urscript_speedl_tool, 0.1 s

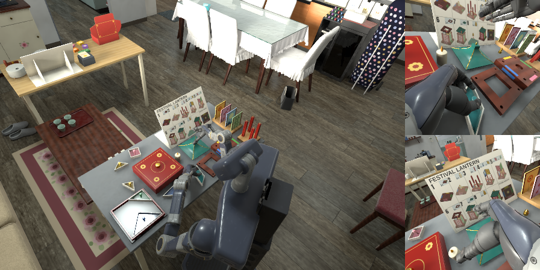R 9 1109 1038, -77 64 -1, -1 1 100, 96, tips 15 -12 123, 21 106 124, 4 106 125, -13 107 122, -28 104 102. L 43 1253 872, 69 63 36, 47 0 -88, 12, tips 15 -27 124, 15 -66 126, 6 -43 74, -10 -40 66, -22 -39 60. Base. Camera 1315, 4 73 69, 100 -5 0

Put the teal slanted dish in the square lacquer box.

speedl(in_tool([0.000, 0.000, 0.000, 0.00, 0.00, 0.00]), a=5) # right
rq_move(0) # right
set_thumb([0.000, 0.000, 0.000]) # right
set_index([0.000, 0.000, 0.000]) # right
set_middle([0.000, 0.000, 0.000]) # right
set_ring([0.000, 0.000, 0.000]) # right
set_little([0.000, 0.000, 0.000]) # right
speedl(in_tool([-0.019, 0.013, 0.022, 0.00, 0.00, 0.00]), a=5) # left
rq_move(222) # left
set_thumb([0.000, 0.000, 0.000]) # left
set_index([0.000, 0.000, 0.000]) # left
set_middle([0.000, 0.000, 0.000]) # left
set_ring([0.000, 0.000, 0.000]) # left
set_little([0.000, 0.000, 0.000]) # left
set_base([0.000, 0.000, 0.00])
